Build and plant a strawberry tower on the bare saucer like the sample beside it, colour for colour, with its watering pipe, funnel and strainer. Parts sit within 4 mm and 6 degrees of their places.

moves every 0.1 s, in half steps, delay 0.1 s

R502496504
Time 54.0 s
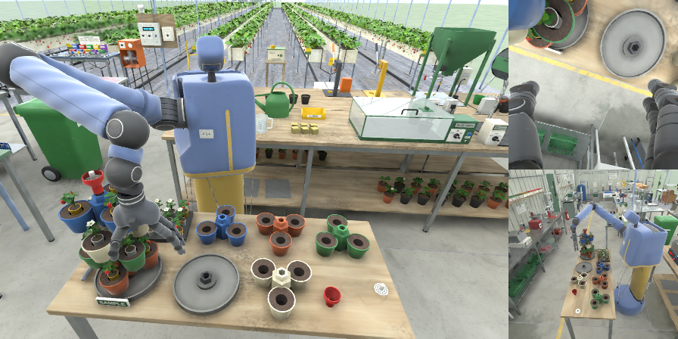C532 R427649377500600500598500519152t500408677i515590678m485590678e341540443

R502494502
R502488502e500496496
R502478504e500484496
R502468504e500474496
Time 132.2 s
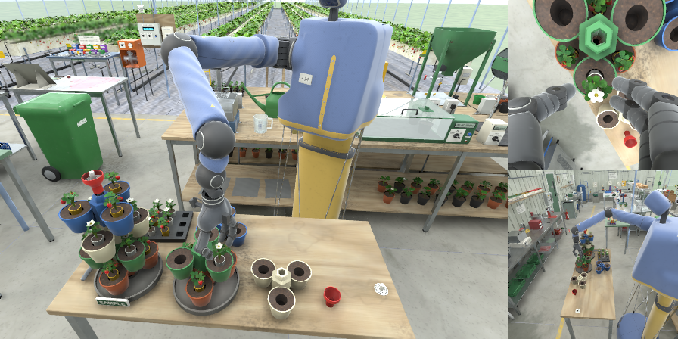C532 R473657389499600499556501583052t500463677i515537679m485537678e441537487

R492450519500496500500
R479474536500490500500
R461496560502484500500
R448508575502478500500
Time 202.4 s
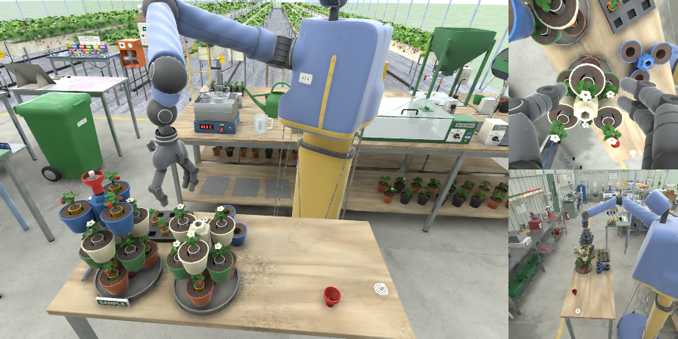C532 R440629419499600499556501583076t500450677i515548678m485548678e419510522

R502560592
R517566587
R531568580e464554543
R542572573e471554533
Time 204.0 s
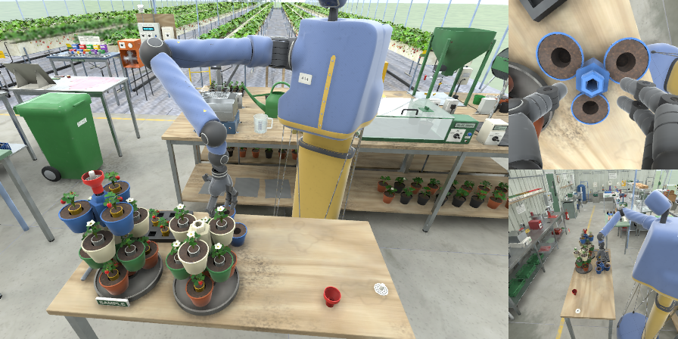C532 R468688462499600500556501583076t500450677i515548678m485548678e407547531

hold
hold
hold
R502518500
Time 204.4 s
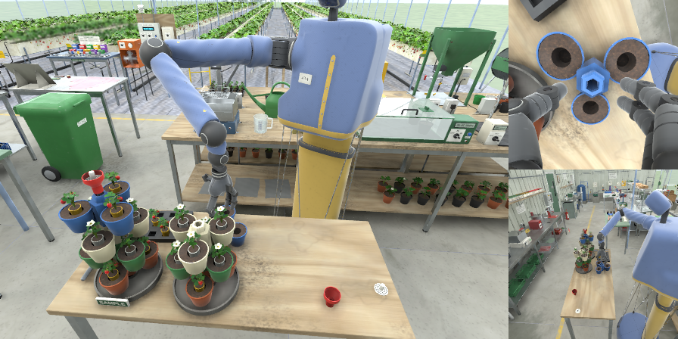C532 R468688462499600499556501583076t500450677i515548678m485548678e407546531

R500538498502502500500
R500544500e507530485
R502538500
R504530502
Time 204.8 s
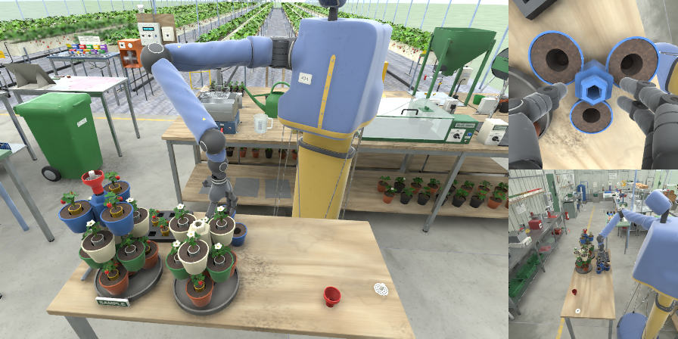C532 R467696462500600501557500582076t500450677i515548678m485548678e407551529

R504522502
R502508500
hold
hold
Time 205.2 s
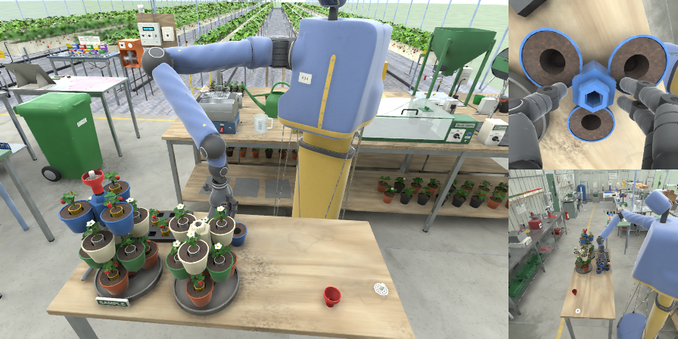C532 R467700462500600500557500582076t500450677i515548678m485548678e408554528

Rt500504500i500496500m500496500
Rt500505500i500495500m500495500
Rm500495500
Rt500505500i500495500m500495500
Rt500505500i500495500m500495500
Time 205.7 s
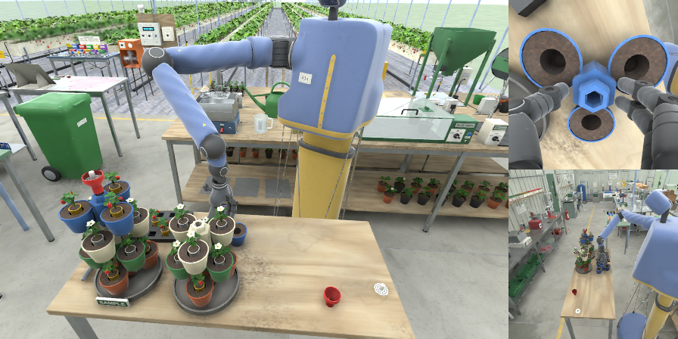C532 R467700461500600500557500582068t500453677i515544678m485544678e408554528

Rt500505500i500495500m500495500
Rt500505500i500495500m500495500
Rt500505500i500501500m500500499
Rt500501500i500501500
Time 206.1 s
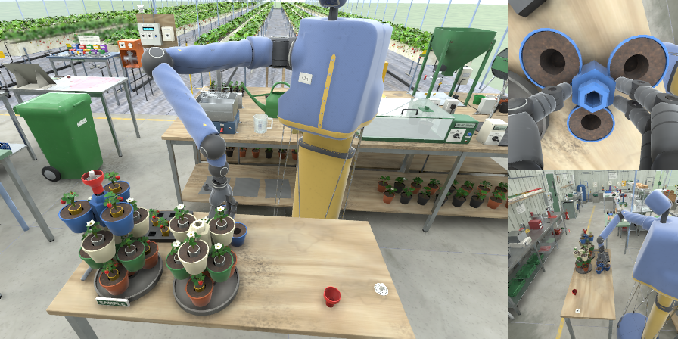C532 R467700462499600500557500582060t500459677i515541678m485541678e408554528

Rt500508499i500493499m500492499
Rt500517496i500485497m500484497
Rt500524494i500479496m500479496
R502494500i500481496
R502476500t500524494i500480496m500480496
R502452500t500524493i500481496
R502422498e495448512
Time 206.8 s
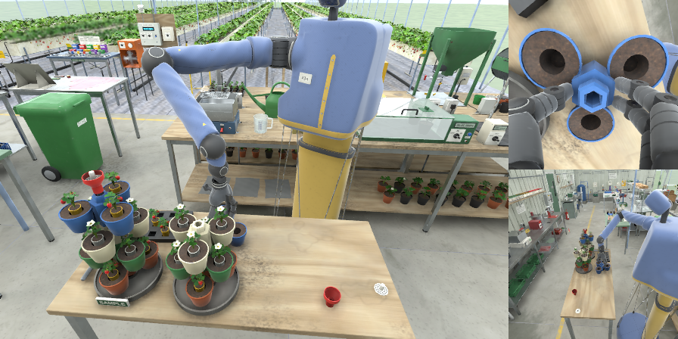C532 R467697462500600500557500582056t500460676i515539678m485539678e407552530

R500402498
R494392495
R485392489
R478392482e498436524
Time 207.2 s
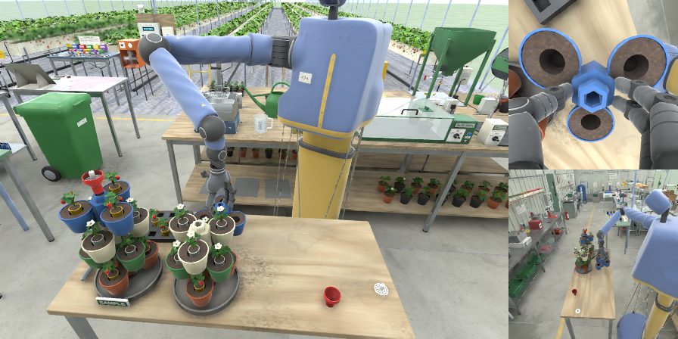C532 R466677461500600500557500582056t500460676i515539678m485539678e406537534

R474396478e502434522
R474396474e504438520
R472396472e504442520
R469398468e507446513
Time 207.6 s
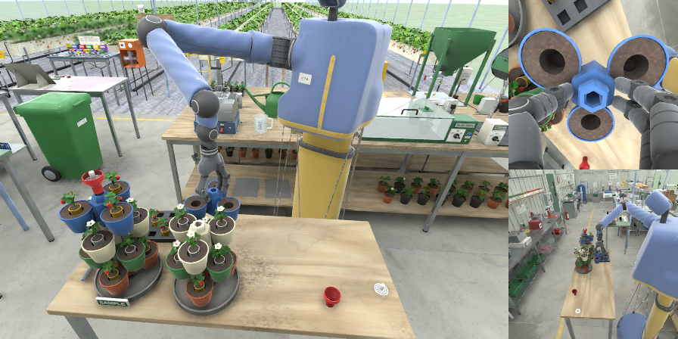C532 R460655456500600500557500582056t500460676i515539678m485539678e406523539

R469400464e509448511
R471400460e512452505
R472404456e516456497
R474406450e523450488
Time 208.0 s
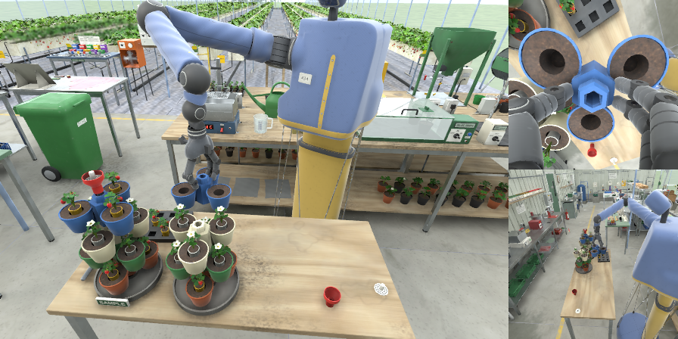C532 R453637449500600500557500582056t500460676i515539678m485539678e408515541

R477408446e538426479
R483412437e545428468
R488416429e543448460
R495428420e544470446
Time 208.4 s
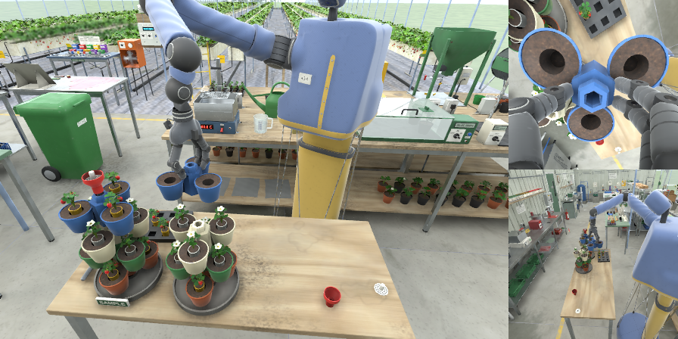C532 R447616436500600500557500582056t500460676i515539678m485539678e418498534

R503440411e549480434
R518462406e553492419
R534482405e557504413
R547504412e555516413
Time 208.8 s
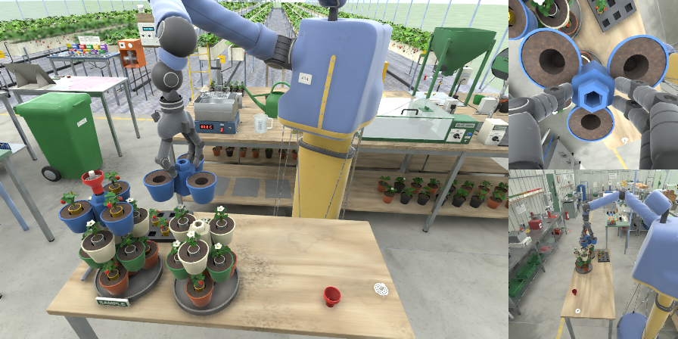C532 R448606419500600501557499582056t500460676i515539678m485539678e426495523

R552518423498500502500
R543520444
R533518467
R519508486
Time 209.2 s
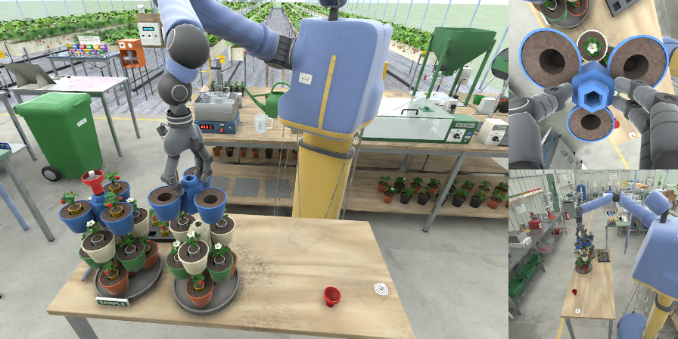C532 R457609402500600501557499582056t500460676i515539678m485539678e437498507

hold
hold
hold
R504526502
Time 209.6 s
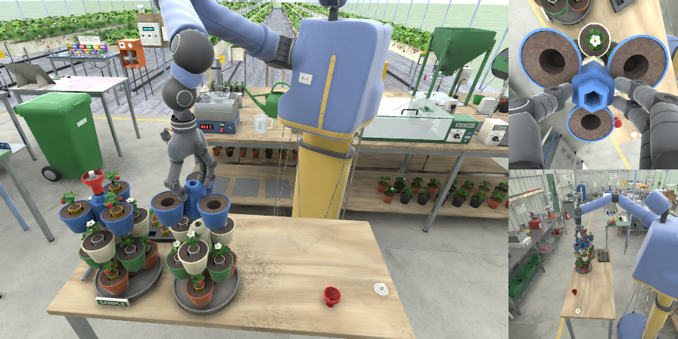C532 R458611400500600500557500582056t500460676i515539678m485539678e438499505

R504552502
R504560502
R502546500498500500500
R504534502
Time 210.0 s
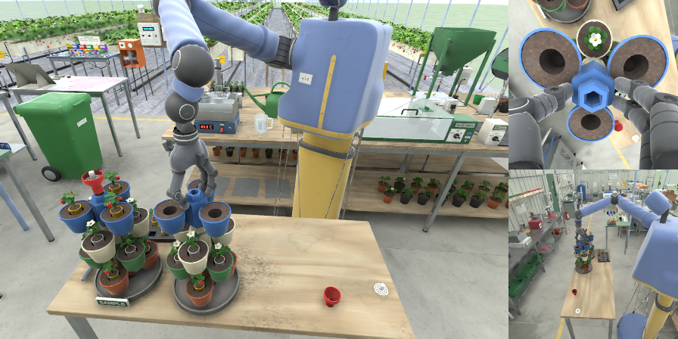C532 R459620400500600500557500582056t500460676i515539678m485539678e436505503

R504522504
R506518503e501516490
R504518502e503514490
R504510500
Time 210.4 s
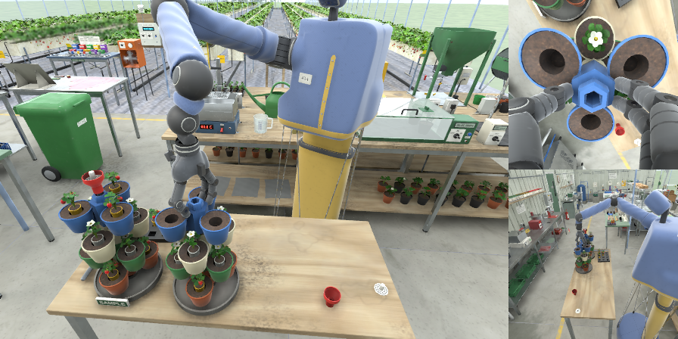C532 R459628400500600500557500582056t500460676i515539678m485539678e435509503

hold
hold
hold
Rt500518496i500485497m500485497
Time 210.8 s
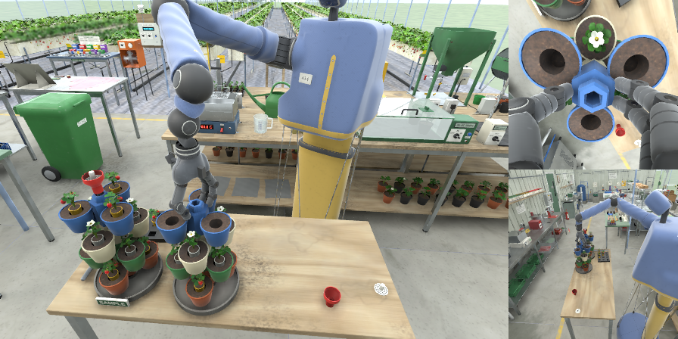C532 R459628400500600500557500582056t500460676i515539678m485539678e435509503

Rt500506499i500495499m500495499
R504498502t500499500i500501500m500501500
R504496502t500498500i500502500m500502500
R504494502t500497500i500503500m500503500
R504490502i500503500m500503500
R504480502t500498500
R504470502
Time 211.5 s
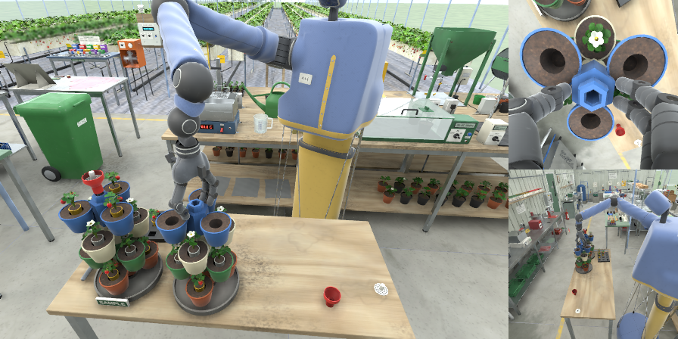C532 R459627400500600500557501582063t500456676i515542678m485542678e435509503

R502454502
R502442504
R497446516500504500500
R491462537500506498500
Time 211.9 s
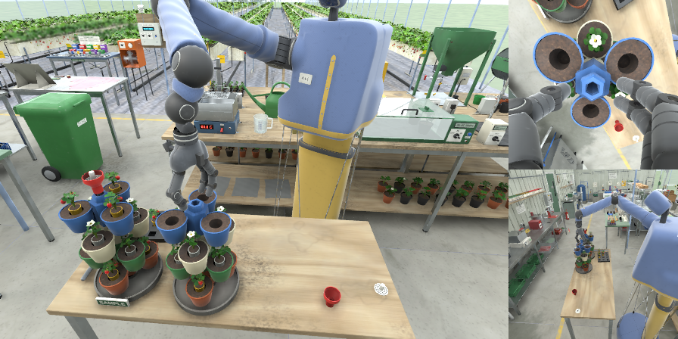C532 R458617401500600499557501582065t500455676i515543678m485543678e435504505

R477488562500510498500
R463508583500512498500e445504567
R456526592500514498500
R453536590500516498500
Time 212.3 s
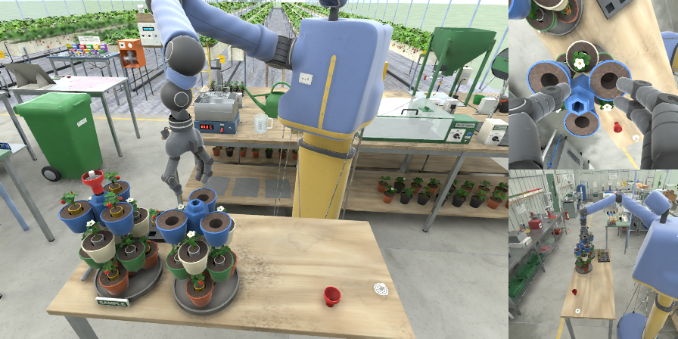C532 R450618417501600498564501577065t500455676i515543678m485543678e423502521

R451544586500518498500
R449546583500518498500e444532577
R447548581500520498500
R444548579498520498500
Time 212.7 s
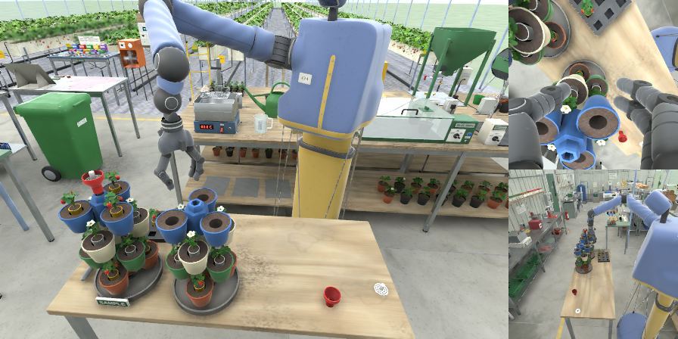C532 R439628435502600497574500567065t500455676i515543678m485543678e411509539

R440552577498520498500
R440552573498520498500
R438552570498522500500e466540571
R437554568498522500500e470538571
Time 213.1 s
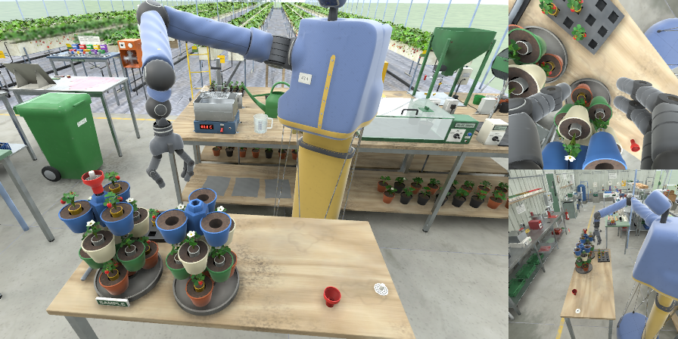C532 R425640451503600495584501554065t500455676i515543678m485543678e402518556

R435556566498522498500e472542571
R433556562498524498500
R431558560498524500500
R431558558498522500500
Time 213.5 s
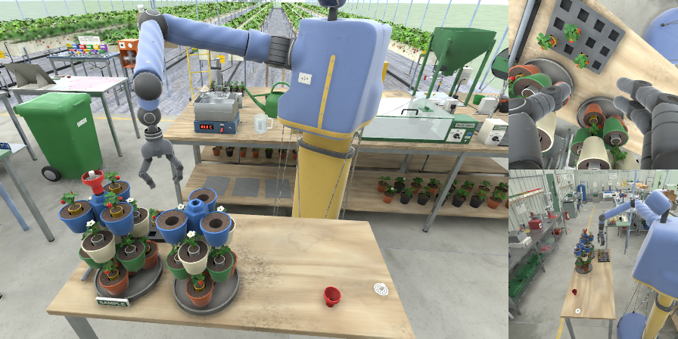C532 R410653465503600493592500539065t500455676i515543678m485543678e396527571

R428558554496522500500e485542557
R426558552496522500500e487540557
R426560550496522500500e490540547
R426560548498522500500e490558545
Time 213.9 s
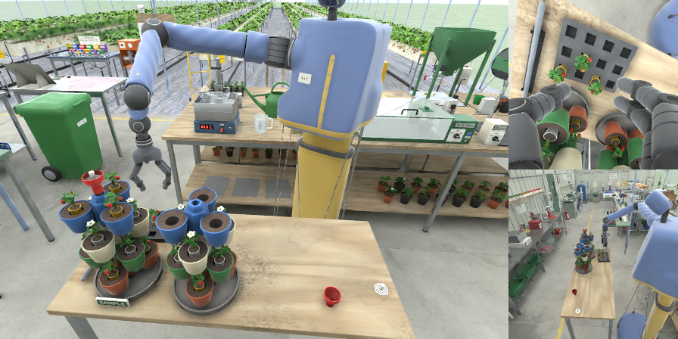C532 R393667476502599490597500523065t500455676i515543678m485543678e393535584

R425560542498522500500e490568547
R423564543496520502500
R423564539496518502500
R423564537496518502500
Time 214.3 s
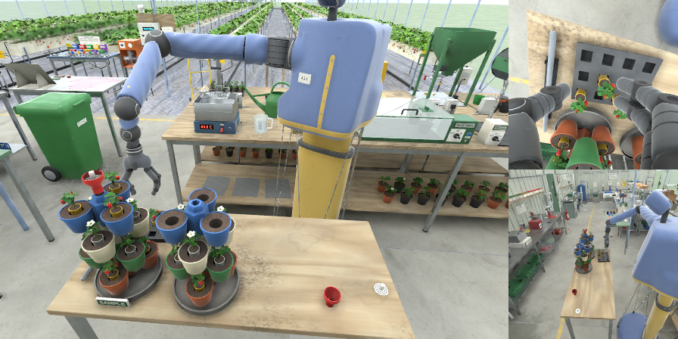C532 R376681485501599488600500509065t500455676i515543678m485543678e392547592

R422566533496518502500
R424568529496518502500e498538494
R430570522498516502500
R441568515498512502500
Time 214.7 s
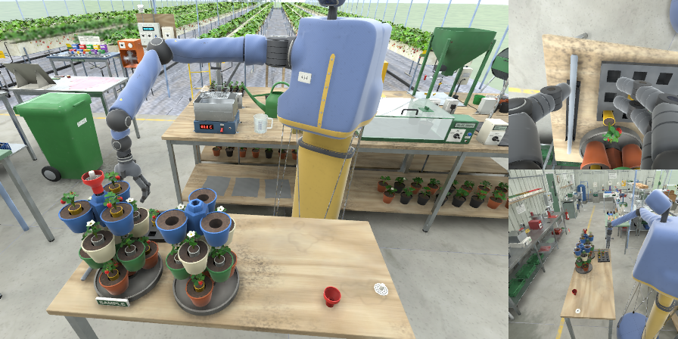C532 R361694491500599487600500497065t500455676i515543678m485543678e392553593

R461562511498508502500
R478544504496506502500
R494520501498504502500
hold
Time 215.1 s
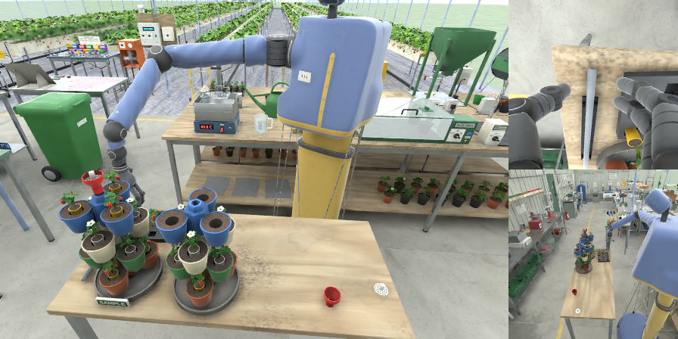C532 R352707493499599486600500491065t500455676i515543678m485543678e392560589

hold
R504496500
hold
hold
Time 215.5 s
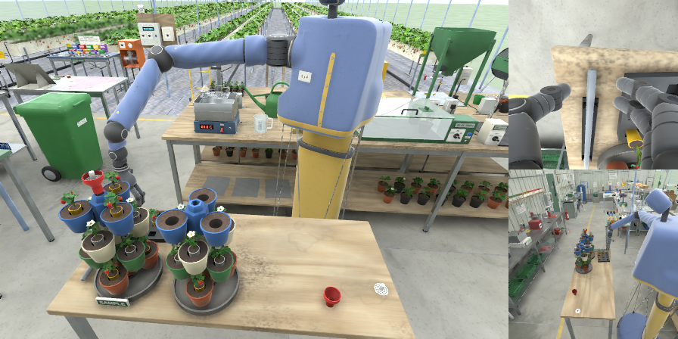C532 R352707493498599486600501491065t500455676i515543678m485543678e392561589

hold
R502496498
hold
hold
R504496502
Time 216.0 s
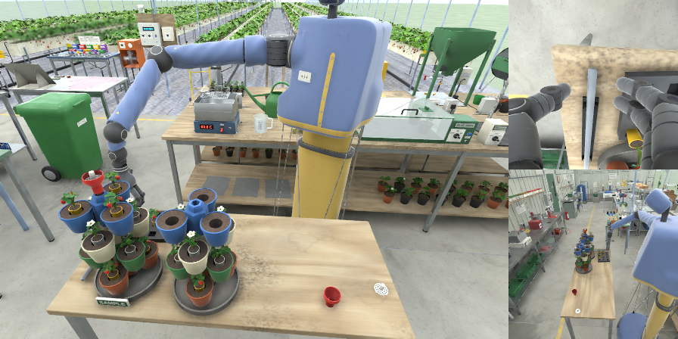C532 R352707492498599486600500491065t500455676i515543678m485543678e392561589

hold
Rt500508500i500492500m500492500
Rt500512500i500488500m500488500
Rt500512500i500488500m500488500
Rt500512500i500488500m500488500
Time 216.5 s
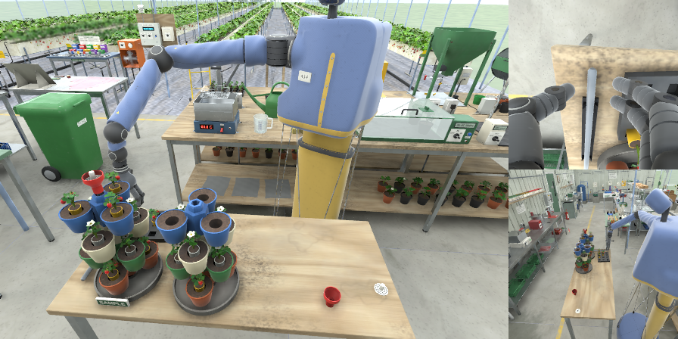C532 R352707493498599486600501491049t500464677i515535678m485535678e392561589

Rt500503500i500498500m500498500
Rt500510497i500493498m500492498
Rt500504500i500496500m500496500
Rt500508498i500494499m500493499
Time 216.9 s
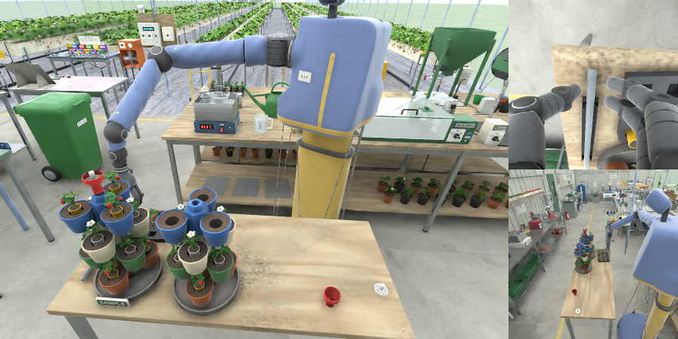C532 R352707493498599486600501491028t500475675i515526677m485525677e392561589

Rt500499501i500500501m500499501
Rt500503499i500497499m500497499
Rt500510497i500492498m500492498
Rt500500501i500499500m500499500
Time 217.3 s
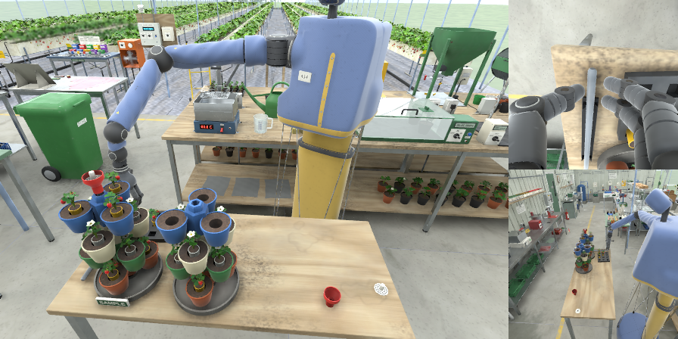C532 R352707493498599486600501491024t500477675i515523677m485523677e392561589

Rt500495502i500502501m500503501
hold
Rt500496501
Ri500501501
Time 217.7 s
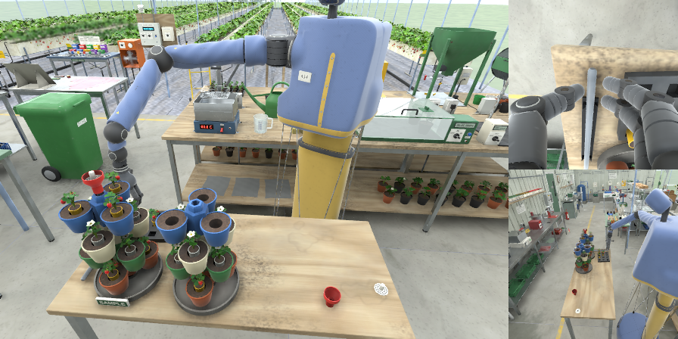C532 R352707493498599486600501491026t500475676i515523677m485524678e392561589

hold
R502494502
hold
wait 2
R500512502
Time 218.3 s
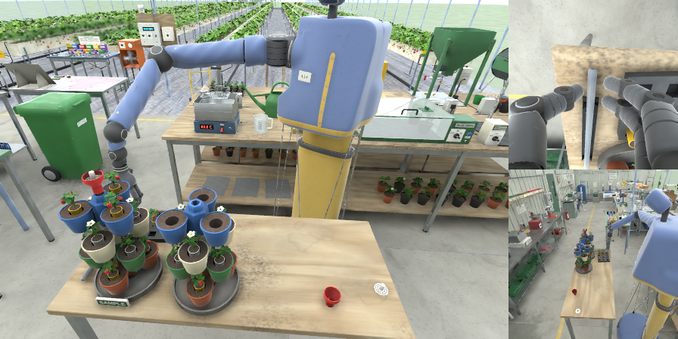C532 R352707493498599486600501491027t500475676i515524678m485524678e392561589

R498528504
R498534504
R500530504
R502522502
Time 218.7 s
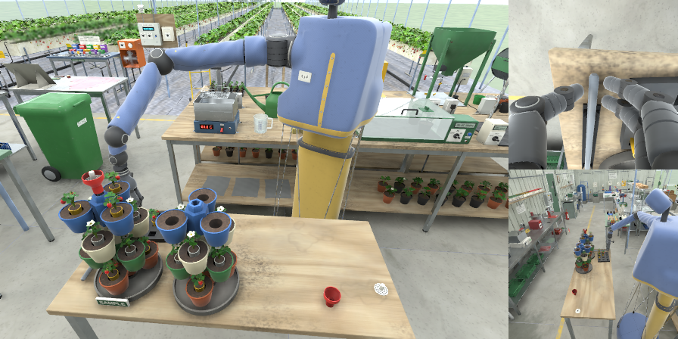C532 R351713493498599486600500491027t500475676i515524678m485524678e392564587

R504516502
R504508500
hold
hold
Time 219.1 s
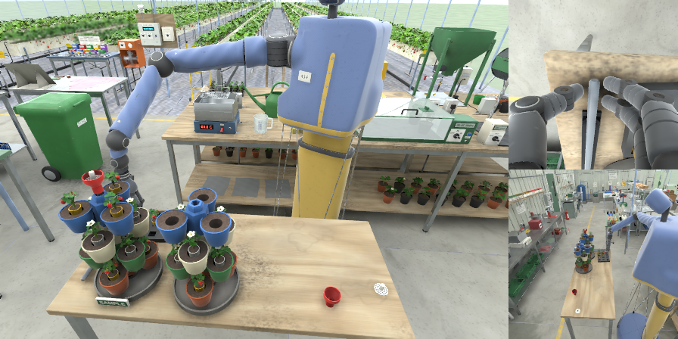C532 R351716493498599486600500491027t500475676i515524678m485524678e393566586

Rt500504500i500496500m500497500
Ri500495500m500496500
R502496500t500505500
Rt500505500i500495500m500496500
Rt500504500i500495500m500496500
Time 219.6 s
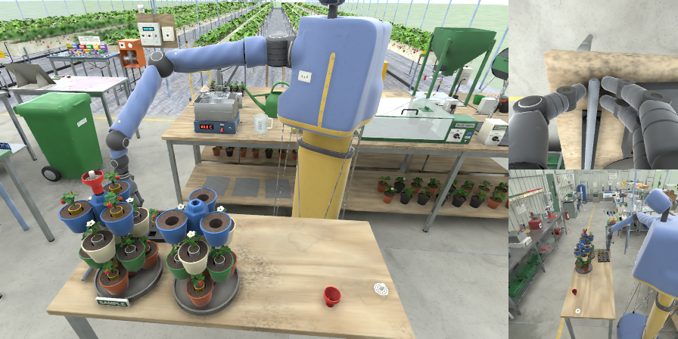C532 R351716493498599486600500491018t500479676i515520678m485520678e393566586

R504496502t500504500i500495500m500496500
Rt500499500i500499500m500496500
Rm500496500
Rt500505498i500496498m500498499
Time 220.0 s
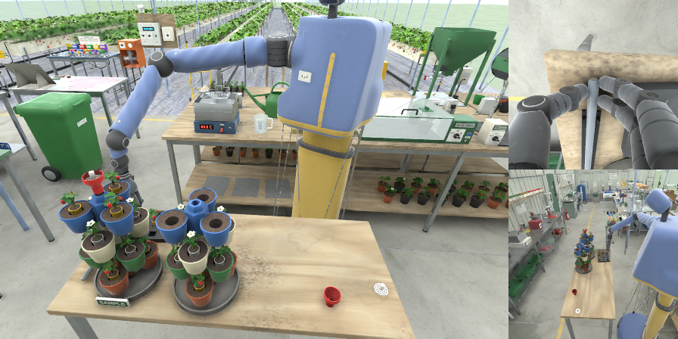C532 R351716493498599486600500491014t500480677i515517678m485516678e393566586

Rt500515494i500490496m500493497
Rt500523490i500484493m500487494
Rt500523490i500482493m500484493
R502490500
R502472500t500521490
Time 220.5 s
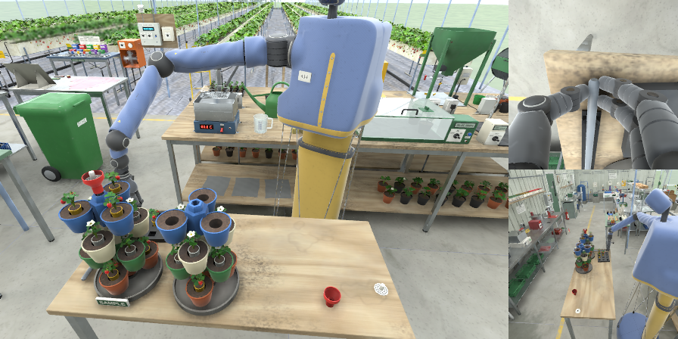C532 R351717493498599486600501491010t500484676i515516678m485516677e393566586

R504448502
R504420502m500484493
R506400501500502500500
R520392494500510500500e498456524
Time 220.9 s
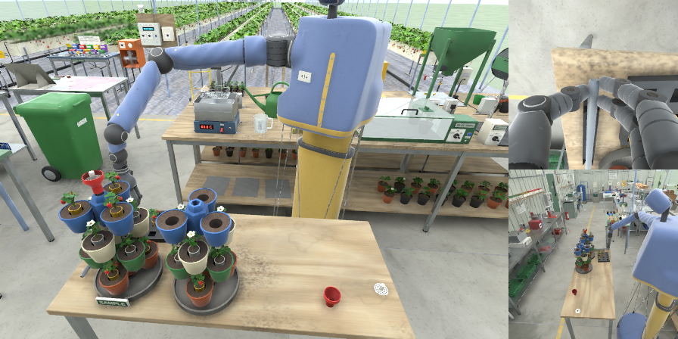C532 R351704493498599486600501490009t500484676i515516677m485516677e392559592

R536396493500518498500e498456522
R549398488500522498500
R559402485500526500500
R563404481500528500500
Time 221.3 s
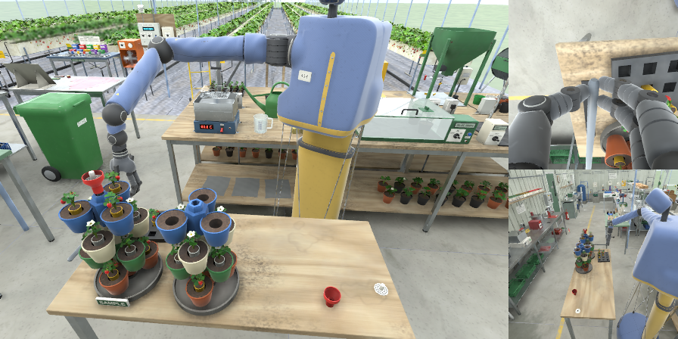C532 R359682492496599486597501477009t500484676i515516677m485516677e392550600

R564406478502530498500
R566404476502532498500e501466490
R566406474500534498500
R566406472500536498500
